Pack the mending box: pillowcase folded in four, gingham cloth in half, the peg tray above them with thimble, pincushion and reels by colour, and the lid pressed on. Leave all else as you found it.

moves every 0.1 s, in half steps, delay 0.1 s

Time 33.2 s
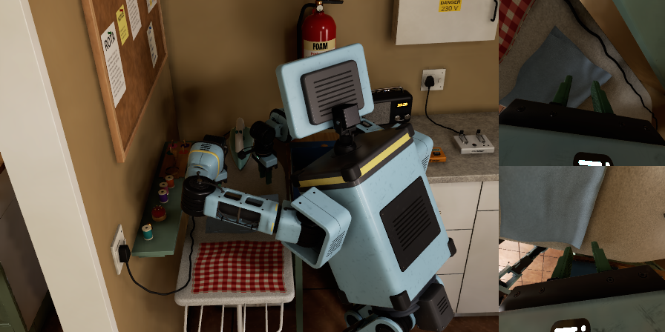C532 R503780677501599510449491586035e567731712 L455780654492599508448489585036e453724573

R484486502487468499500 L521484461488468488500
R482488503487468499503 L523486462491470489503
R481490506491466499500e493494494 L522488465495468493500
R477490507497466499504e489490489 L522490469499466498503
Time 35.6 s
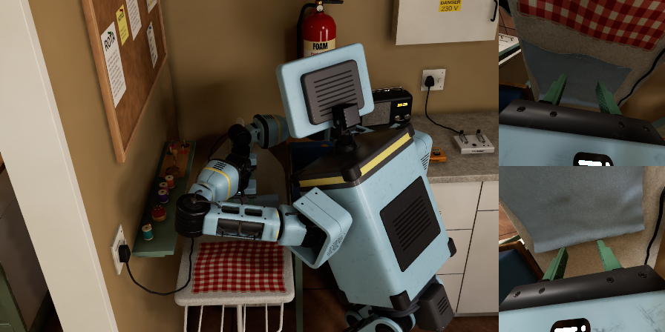C532 R482787677500600501400500502056e555737701 L481784631500597524400500502056e452723548

R501556497 L501570502
R501552497 L500568500502500499500e496530506
R502546499e501522502 L502560499e496522506
R503540501e503516501 L502550499
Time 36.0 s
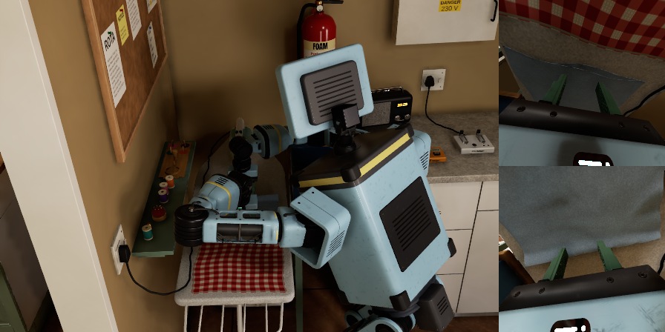C532 R482799676500600500400500502056e555744701 L481799632501596527400500502056e450731547

R498518501e502506499 L501526502
R500510500e500504500 L499512498
hold
hold
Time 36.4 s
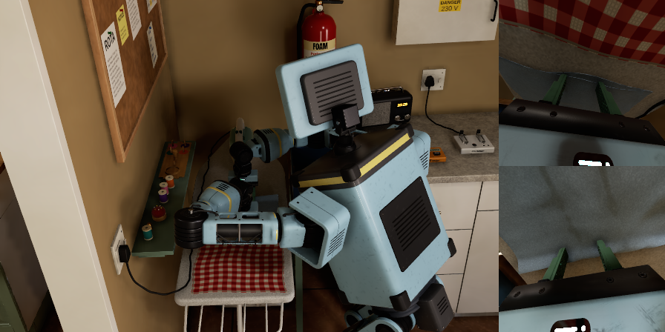C532 R482803676500600500400500502056e555746701 L481804632501596528400500502056e450734548

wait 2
R500502500
R500504500 L501502502
R500506500 L501504502
R500506500 L501506502
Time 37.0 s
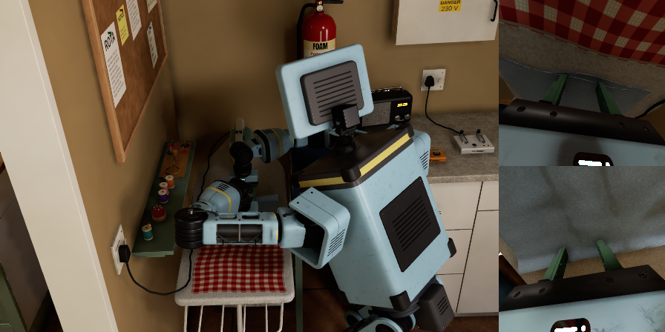C532 R482804676500600500400500502056e555746701 L481804632501596528400500502056e450734548

R499506498
R499506498 L498504501
R500506500
hold
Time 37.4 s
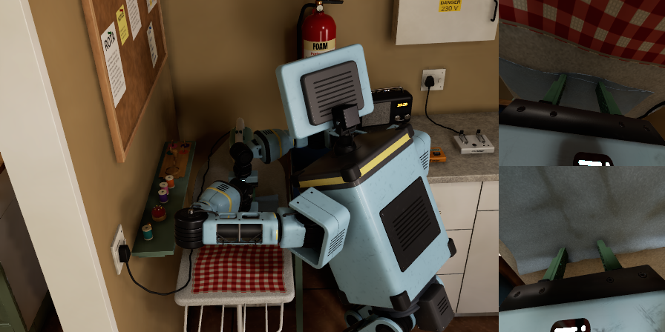C532 R482804676500600501400500502056e555747701 L481804632501596528400500502056e450734549

hold
L501504502
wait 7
R499506498498500501490 L499504503500500500490
R498506496498500501490 L499504503500500500490
R499506498500500500490 L499504503500500500490
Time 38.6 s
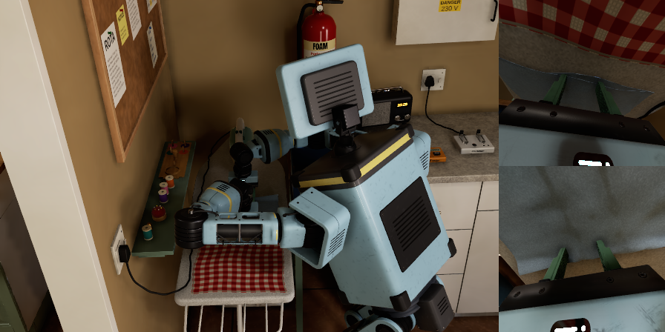C532 R482804676500600500400500502047e555747701 L481805632501596528400500502048e450735549

R499506498500500500490 L499504503500500500490
R499506498500500500490 L498504501500500500490
R500506500500500500490 L500504500500500500490
R500506500500500500490 L500504500500500500490
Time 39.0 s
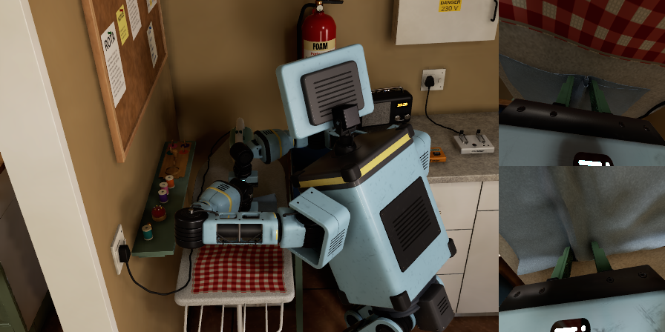C532 R482804676500600500400500502036e555747701 L481805632501596528400500502029e450735549

R500506500500500500490 L500504500500500500490
R500506500499500498490 L498504501500500500490
R500506500499500498491 L498504501500500500491
R500506500500500500491 L498504501500500500495
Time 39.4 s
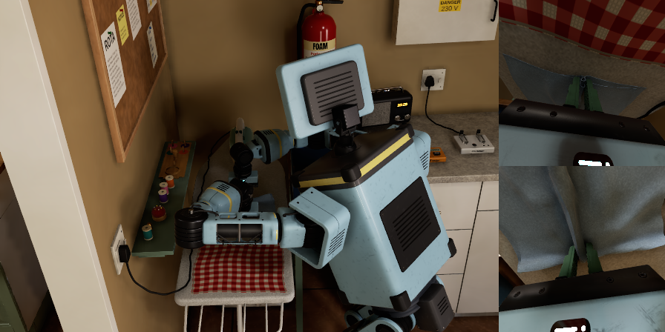C532 R482804676500600500400500502017e554747701 L482804632501596528400500502009e450735549

R500506500500500500495 L500504500
R500506500500500500495
hold
hold
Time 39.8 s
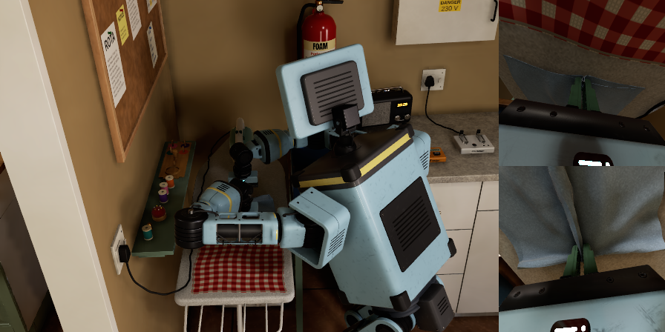C532 R482804676500600500400500502008e554747701 L481804633500596528400500502005e450735549

L500504500497500499490
hold
hold
hold
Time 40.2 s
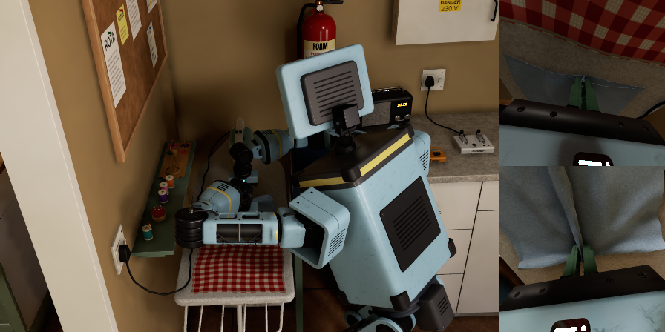C532 R482804676500600501400500502008e554747701 L481804633500596528400500502004e450735549

hold
R501502502 L502500499
R503484501 L502482499
R503460501 L499458498500502500500
R503436501500504500500 L497436499501504502500
R506424500500508500500e501478502 L497426499499506503500e506460493
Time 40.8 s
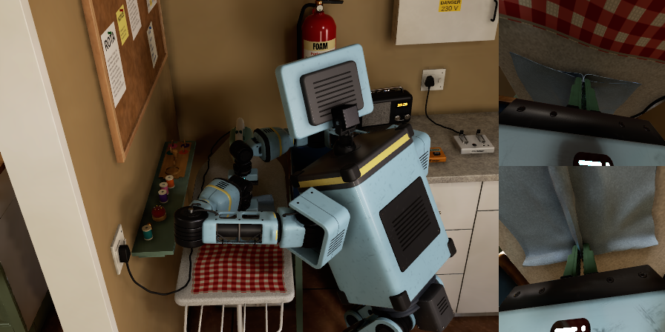C532 R482800676500600500400500502007e555745701 L481800632501596527400500503004e450733548

R509420501500510500500e506454504 L494420500497508503500e508456494
R512418502500512500500e506442504 L492416501497510503500e508460494
R515414500500516500500e509448505 L491416504498516505500e508462499
R523414499499522498500e514456507 L489416505497522508500
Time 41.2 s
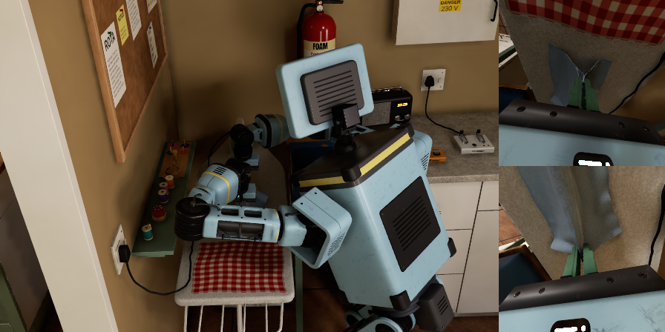C532 R484783676499600500400499509007e556735702 L480783633500596527400498508004e451724547

R528412499500528500500e516450508 L486412508495528509500
R532414498500532500500 L486414508494530511500
R532414498500532500500 L484414509494530511500
R533420497499532498500e525440503 L485420511496530510500
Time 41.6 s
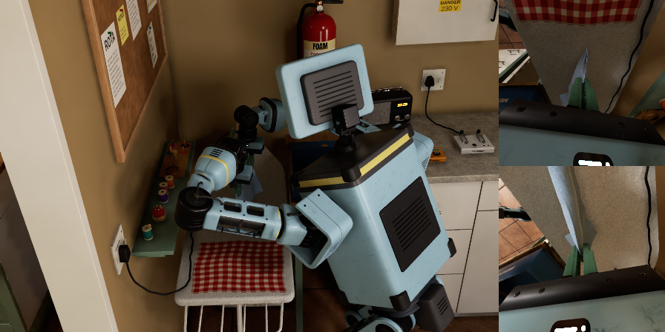C532 R489767675499600500403499525007e559725704 L478766634499597524403493525004e453716548

R533432495499532498500e527440502 L488432514494530511500
R533442495500532500500e529440501 L488442514494532511500
R532452493499532498500e530448500 L489452515494532511500
R532452493500532500500e525452498 L490456517496530512500
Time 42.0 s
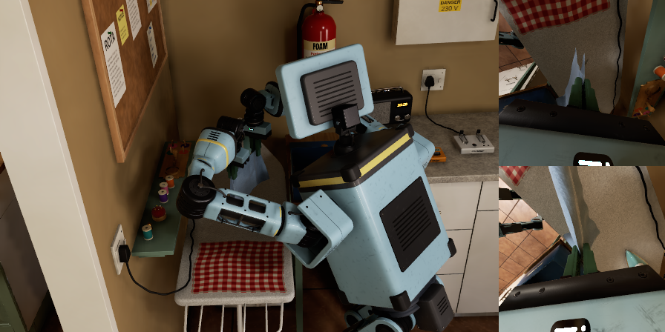C532 R497749674499600500414499550007e565713705 L474749637496598520414486549004e456710553

R531460491500532500500 L492462518496530512500
R530468490500532500500 L493468520496530510500
R526476489499530498500 L495478519494528511500
R523482488499528498500 L496484521494526511500
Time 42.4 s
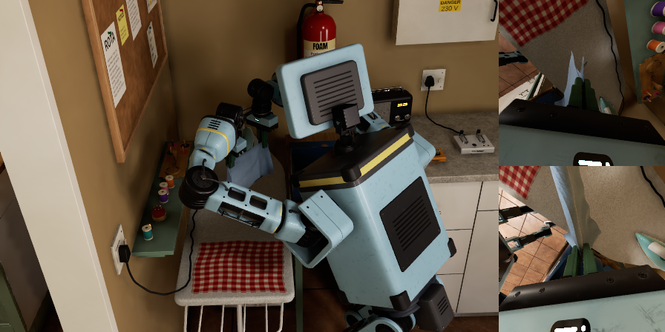C532 R503740672499600500428499570007e570705705 L473740641493598519429482568003e457706558

R522488486500528500500 L496488521496526510500
R522488486500526500500 L498492520497526508500
R514492492500516500500 L499496513498516505500
R503498497
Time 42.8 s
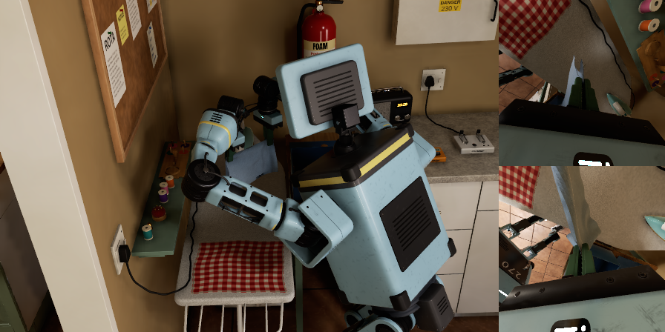C532 R508737669499600500445500583003e573703705 L472737645489598517445480581003e459705564

hold
hold
hold
hold
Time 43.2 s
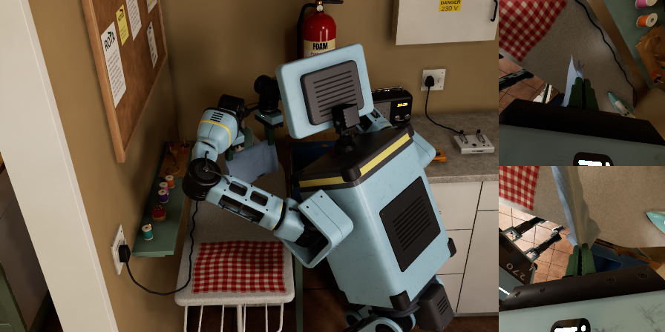C532 R509736669499600500447500585003e573702705 L472737646489598517447480583003e459705565

hold
hold
hold
B499500496
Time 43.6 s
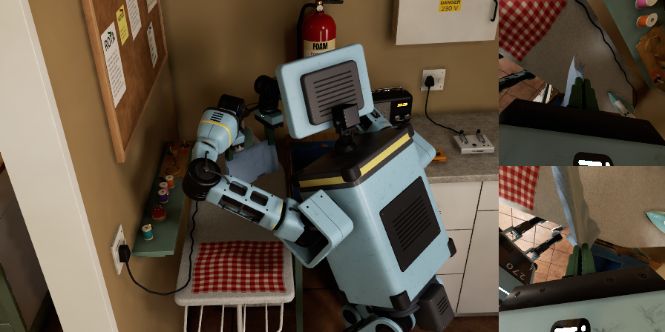C532 R509736669499600500446500584003e573702705 L472737646489598517447480583003e459705565

B496498486
B493495472
B490493458
B486491447
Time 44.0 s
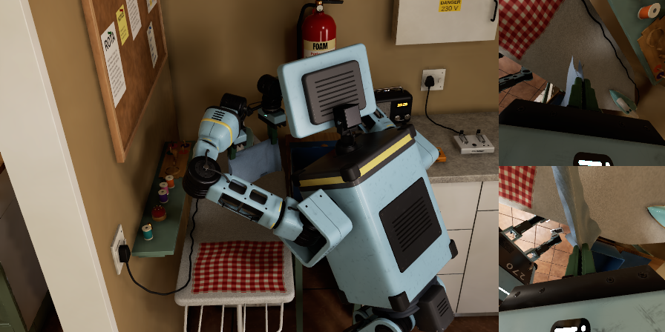C532 R513736671500600500450500587003e580702705 L476737650490598518451480585003e460705570

B484489438
B482488432
B481488427
B481489426
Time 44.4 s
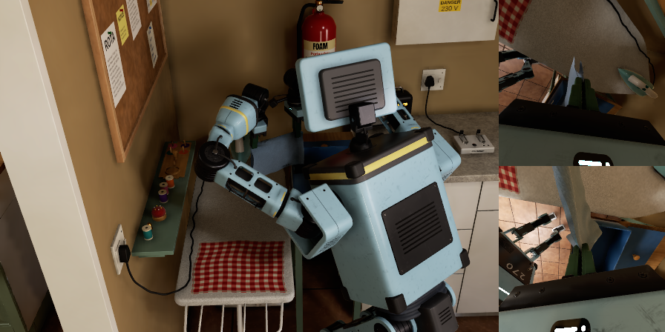C532 R537736682499600500466500594003e609702703 L497737668493598519467480592003e466705592

B482489427
B483489432
B484490439
B487492450
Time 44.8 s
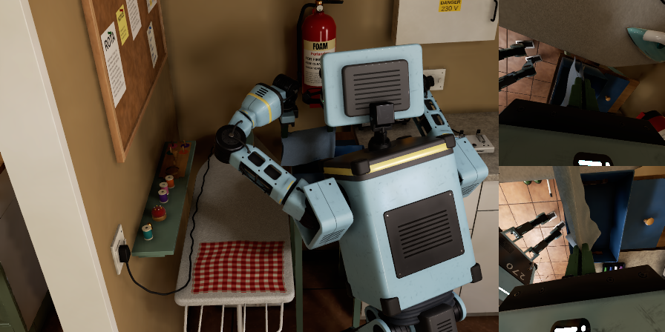C532 R564736688499600500485500599003e642702694 L522737682497598520485480597003e479705616

B490494462
B494496474
B497498488
hold
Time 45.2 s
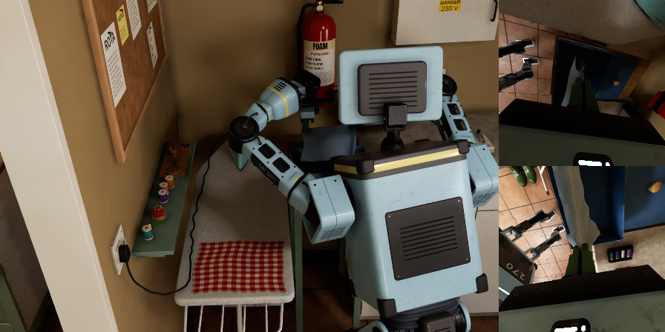C532 R585736689499600500499500600003e660702685 L541737689499598520499480598003e488705628

hold
hold
hold
hold
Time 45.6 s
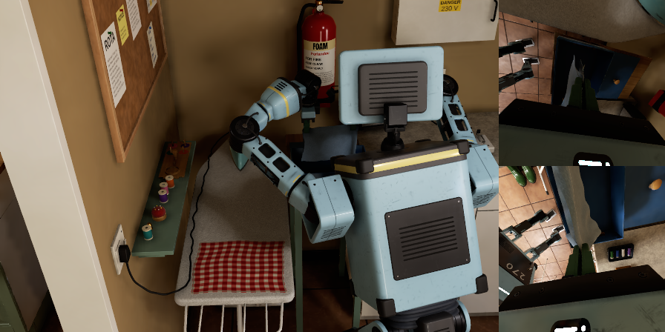C532 R586736689499600500500500600003e660702685 L543737689500598520500480598003e488705628

hold
hold
hold
hold
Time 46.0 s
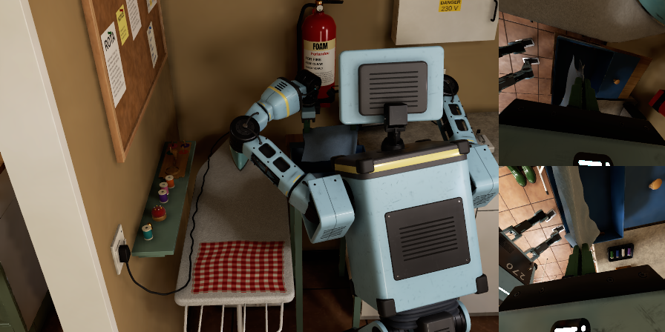C532 R586736689499600500500500600003e660702685 L543737689500598520500480598003e488705628

hold
hold
hold
hold
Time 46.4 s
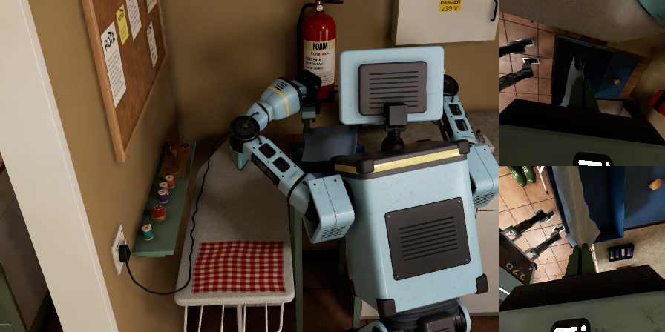C532 R586736689499600500500500600003e660702685 L543737689500598520500480598003e488705628

hold
hold
hold
R503536492497500499500 L503536492498500501500
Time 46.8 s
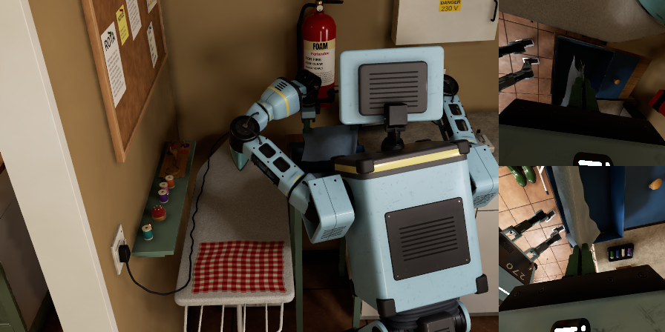C532 R586736689499600500500500600003e660702685 L543737689500598520500480598003e488705628

R506572484494500500500 L507574486496502500500
R508588482493502499500 L506590484493502499500
R508582482493502499500e513536516 L505584485493502499500
R505574481494500500500e512530512 L503576481494502500500
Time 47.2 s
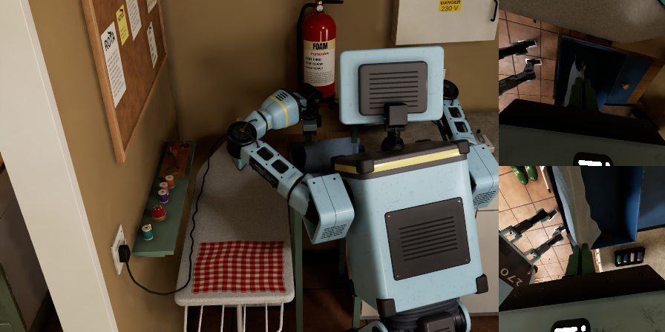C532 R587749687500600497501503600003e663709688 L544750687500598518501482598003e486710629

R503562481494500500500 L503564481494500500500
R501558482494500500500 L502560484
R500558485494500500500 L498560486496500500500e491522499
R501556491498500501500 L499556492e494518500
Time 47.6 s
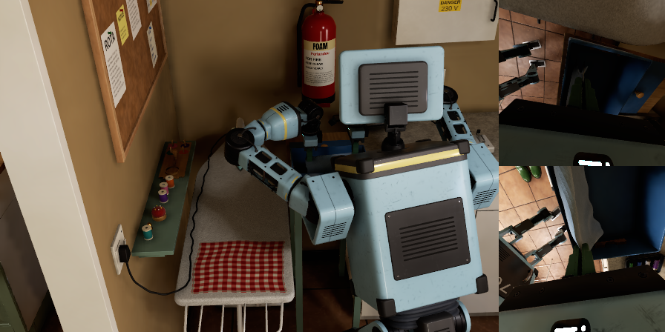C532 R588765682500600492501508600003e664716691 L545767683500599513501487599003e483717630

R500550500503500501500 L499550503
R501544517511500500500 L501544519504500500500
R501540534519500499500 L502538536511500500500
R501536543523500499500e500498500 L501534543513500499500
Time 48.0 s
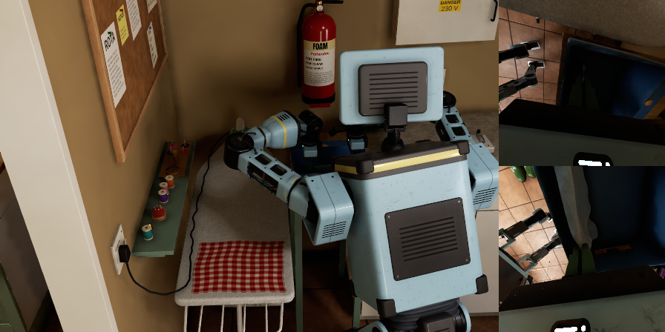C532 R588776684500600497501503600003e665721693 L545777685500599514501486599003e483721631

R501534545524500501500e502496499 L499532546511500500500
R501532545522500500500 L501532545511500500500
R502536547517500499500 L502534547509500501500
R499532550515500500500 L501532549509500501500
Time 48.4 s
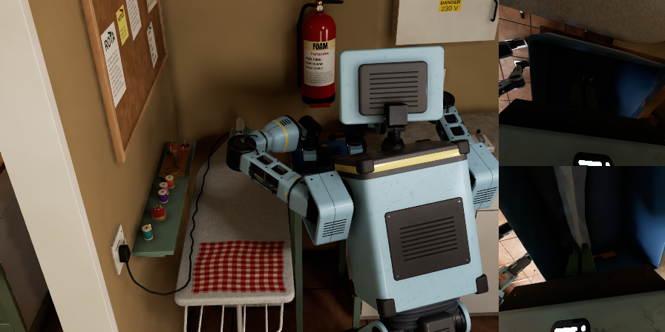C532 R588783694500599513501487599003e664721693 L545784694500598522501478598003e484725634

R499534550515500500500 L501534549509502501500
R500532548517500499500 L501532549511502500500
R500532548517500499500 L501530549510500498500
R500532548515500500500 L500532548508500499500
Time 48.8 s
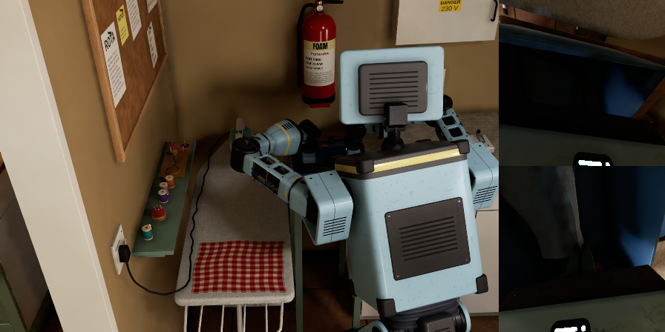C532 R588790705501597525501475597003e664725693 L545792705500596528501472596003e487730639

R499530546513500501533e496510502 L499532546509500501532
R500518530509500501500 L501518530
hold
R500500500
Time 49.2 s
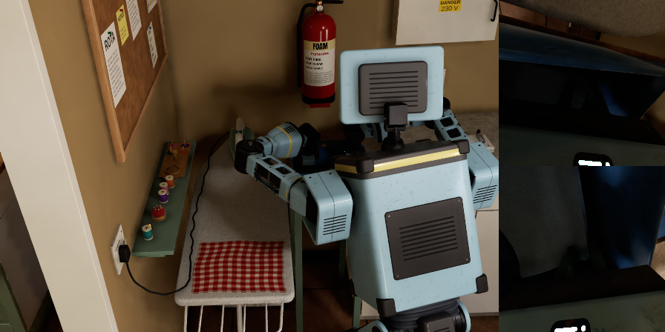C532 R588795712501595532501468595027e663727694 L545797713500595532501468595026e490734642

R501494497 L499494498
R500468496 L498468496
R500436494 L499436492e496462491
R501418487 L501416487
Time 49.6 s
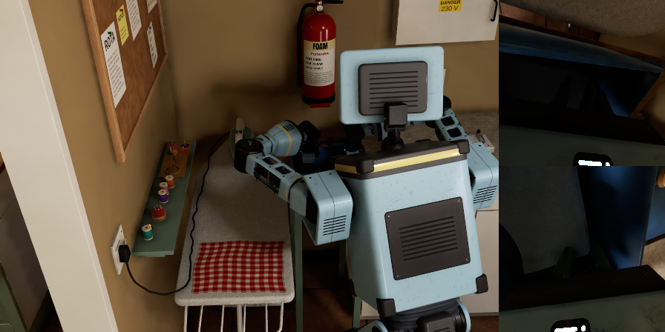C532 R588793712500595532501468595036e663726694 L545794713500595532501468595035e490732641

R499414483e504452488 L500412480
R490410480e496446484 L494408476
R479416476499498498504 L488414466497498499504
R470438475492486497500 L479436455493488499500
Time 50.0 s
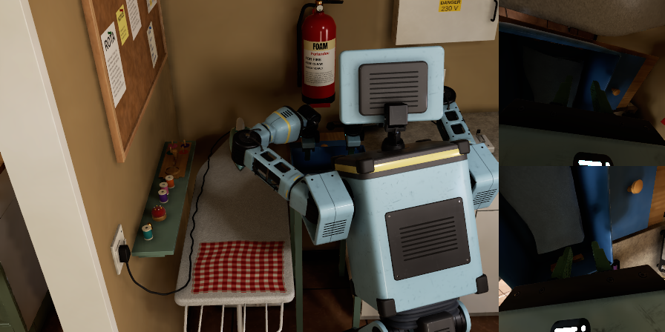C532 R587772708500595532501468595037e664716691 L544773708500595533501467594035e488722638

R463462479486474497504 L470460448488476496505
R457478479483470496500 L463478442483470496500
R450482479482470494504 L457482438481468495504
R445482477484470494500 L455484434481468495500
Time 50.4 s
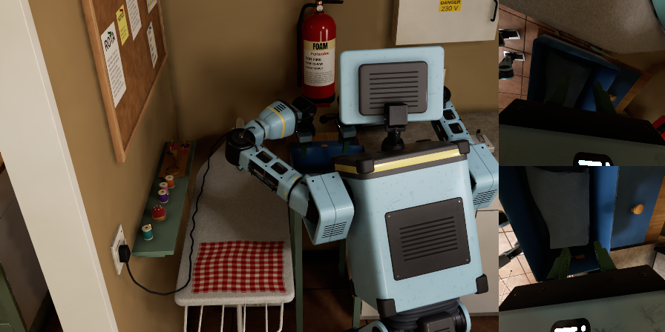C532 R580764704498597524485476596044e658713690 L539765698498597525486475596044e484718631

R445482477483470496503 L455482432482468494504
R447482477483470496500 L456484431482470494500e472490453
R446482479483470496504 L456484431481470495504
R445482477484470494500 L457484433481470497500
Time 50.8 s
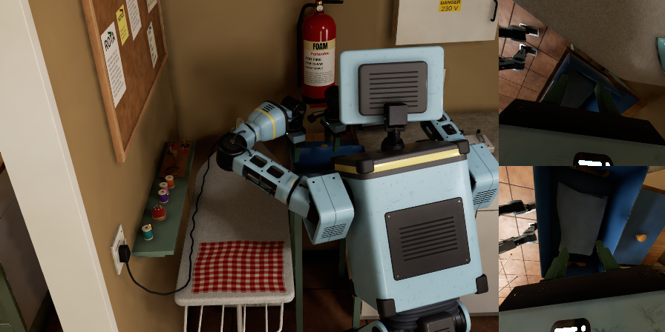C532 R567760698498600509460491591055e646714688 L528760681498599510461490591056e477716621

R450484478485472495500e436500477 L461486436483470496500
R469492487490482498500 L475492461490482498500
L492496486496494500500
hold
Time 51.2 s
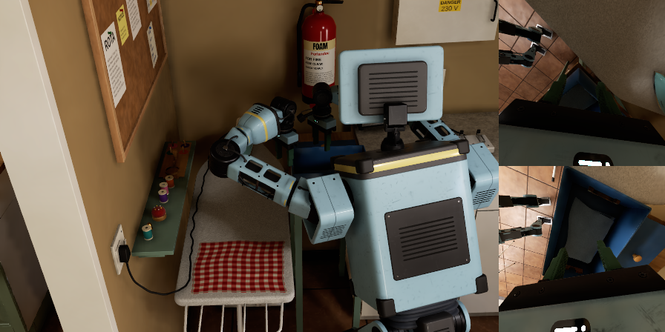C532 R558757694500600500445500584055e633715683 L521758670500600501446500584056e472716613

R503500501
hold
hold
R498498501 L498500501
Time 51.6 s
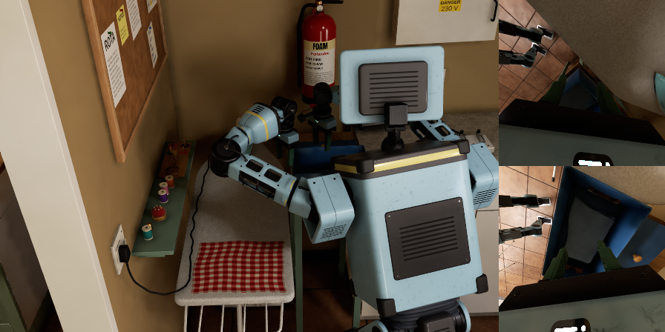C532 R558757694500600500445500584055e633715683 L521758671500600500445500584056e473716613

R498498501 L498500501
hold
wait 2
B500500503
B500500509
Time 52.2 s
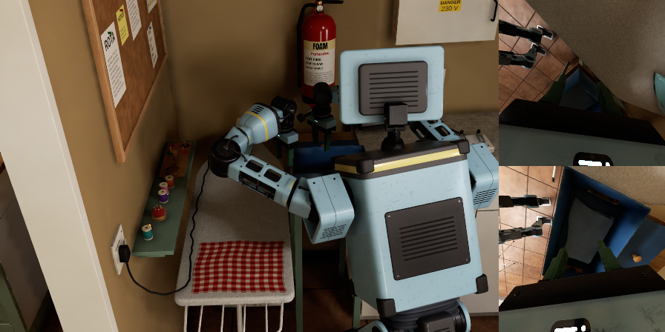C532 R558757694500600500445500584055e633715683 L521758671500600500446500584056e472716613

B501501519
B501501529
L497502499 B501502539
B501502548
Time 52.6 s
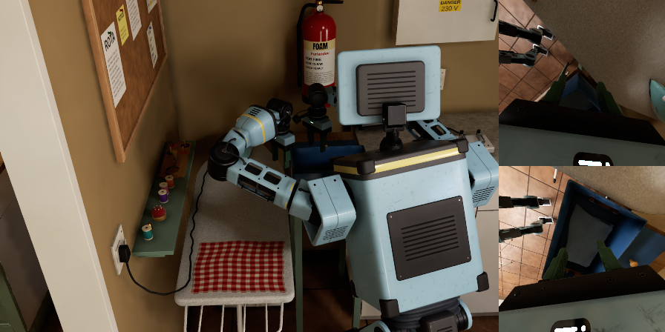C532 R552757692500600500441500581055e627715685 L516758666500600500441500581056e471716605

B501502556
B501502562
B501502568
B501502574
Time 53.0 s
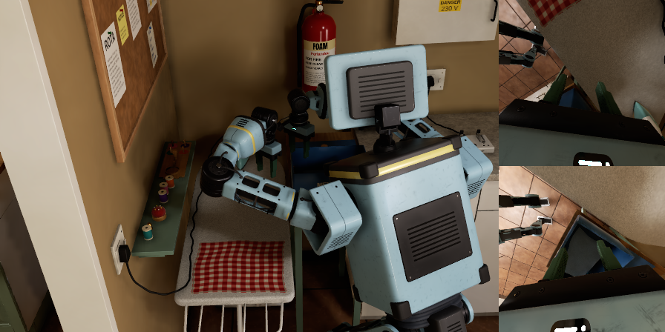C532 R536757683500600500431500572055e609715686 L504758652500600500431500572056e467716583

B501503577
B501503579
B501503581
B501503580
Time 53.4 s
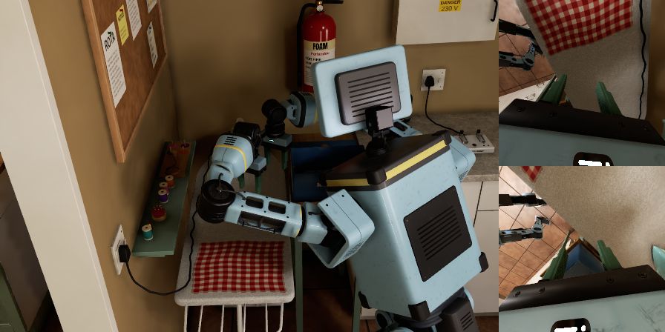C532 R511757661500600500415500552055e583715683 L488758623500600500415500552056e469716550

B502503579
B502502576
B501502571
B501502566
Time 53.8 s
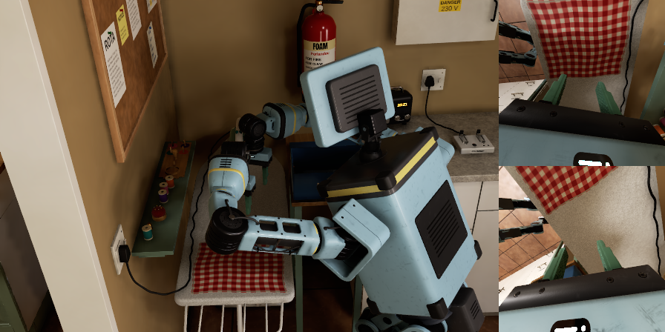C532 R493757635500600500405500530055e558715674 L480758593500600500405500530056e479717518

B501502560
B501502552
B501502543
B501501534
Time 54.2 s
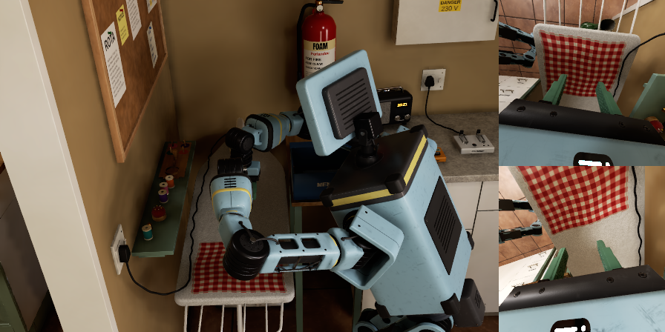C532 R485757616500600500401500514055e541715663 L479758572500600500401500514056e491717495

B500501525
B500501515
hold
hold
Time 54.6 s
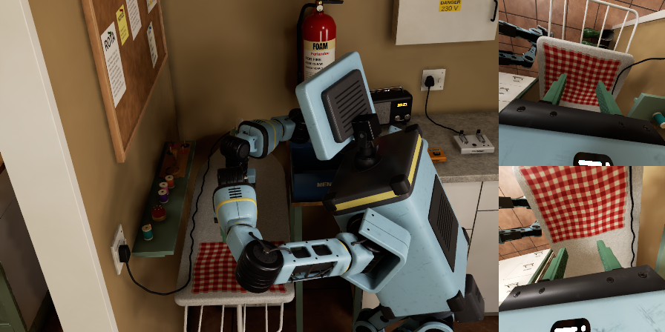C532 R481757603500600500400500505055e534715658 L479758559500600500400500505056e498717486

hold
hold
hold
R500544506 L500544506
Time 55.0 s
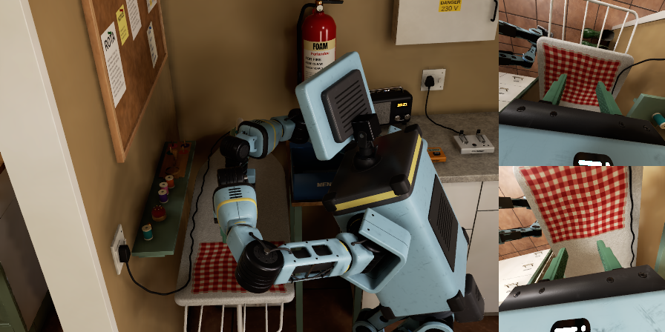C532 R481757603500600500400500505055e534715658 L479758559500600500400500505056e498716486

R499586513 L500586515
R497606519 L499604518
R496598517e495544524 L498598516e486536508
R500598511500498500500e496542517 L500598511e489534505
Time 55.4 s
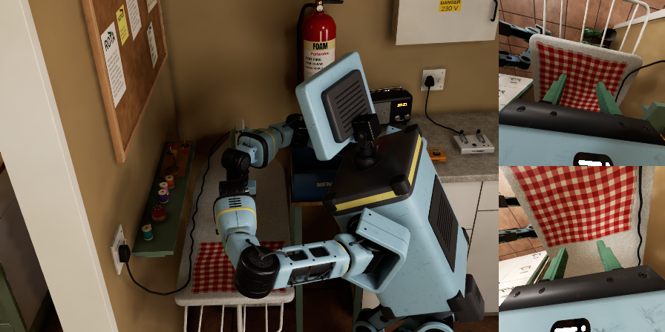C532 R481771606500600500400500505055e533723662 L479773562500600500400500505056e496722487

R500594506 L501594508e489534505
R502590504e498528505 L500588504502498499500e492534506
R499578503e498542505 L499578503
R500564500e496546502 L500566500
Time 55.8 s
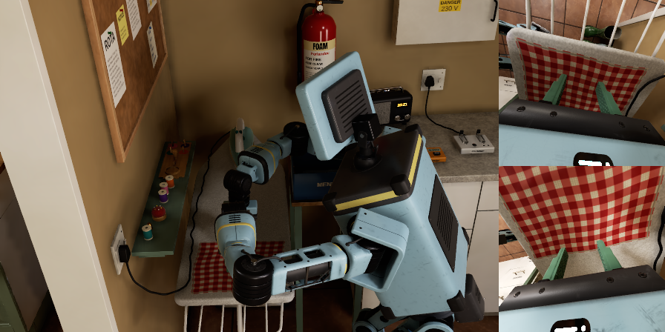C532 R481792608500600500400500504055e532731665 L479793564500600500400500504056e493730489

R502554499e498536501 L500554500
R500528500 L500528500
R500510500 L500510500
R500500500
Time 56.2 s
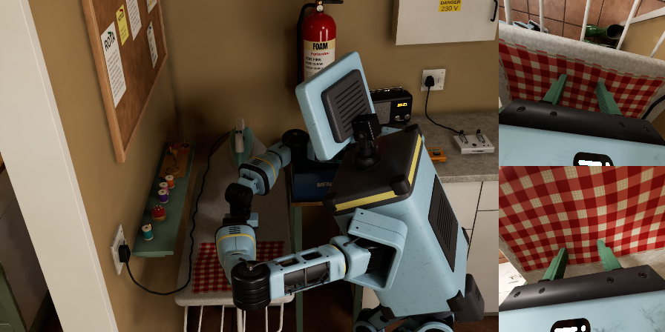C532 R481803608500600500400500504055e531739665 L479805564500600500400500504056e492735489

hold
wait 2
R499500503 L501498502
R500500504
hold
